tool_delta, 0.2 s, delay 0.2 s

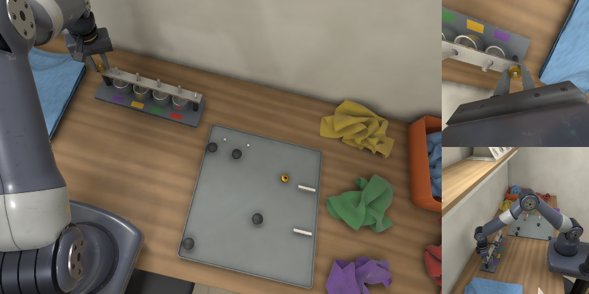R -302 701 544, 0 100 0, -94 0 -34, 25. Base. Camera 812, 10 92 38, 99 -11 0

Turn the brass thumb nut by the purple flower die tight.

R501499500500500499510 B500500500
